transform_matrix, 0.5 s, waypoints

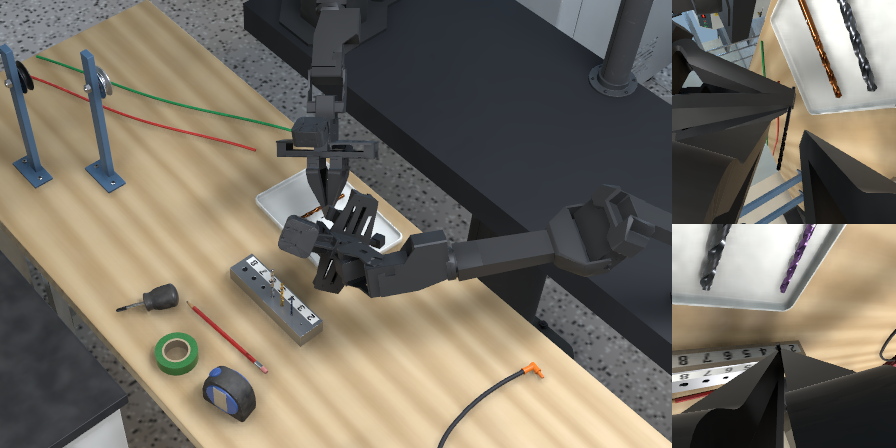R 460 -39 95, 43 52 -74, -58 78 21, 1. L 484 -23 104, -30 -86 -42, 62 16 -77, 18. Camera 1212 763 1383, -44 -46 -77, -75 66 3
right matrix: -0.689 -0.584 0.430 0.460 -0.341 0.784 0.519 -0.039 -0.640 0.211 -0.739 0.095; gripper: 0.001
left matrix: -0.728 0.619 -0.296 0.484 0.486 0.161 -0.859 -0.023 -0.484 -0.769 -0.418 0.104; gripper: 0.018

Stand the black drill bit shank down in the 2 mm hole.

right matrix: -0.688 -0.585 0.430 0.460 -0.343 0.784 0.518 -0.039 -0.640 0.209 -0.740 0.095; gripper: 0.000
left matrix: -0.725 0.622 -0.296 0.483 0.487 0.159 -0.859 -0.025 -0.487 -0.767 -0.418 0.104; gripper: 0.000
